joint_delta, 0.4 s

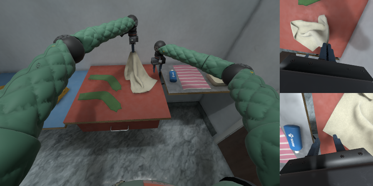R joints 77 32 -81 75 -101 89 -149, 948 -200 266, -1 0 -100, -18 98 0, 44. L joints 91 8 -89 45 90 -91 -55, 1049 4 405, 0 0 -100, 100 -3 0, 3. Torso joints 766. Base. Head -3 45. Camera 152 -6 809, 70 -4 -72, -5 -100 0

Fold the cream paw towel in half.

R501496499494497496498500 L500499500498500500499498 B500500500
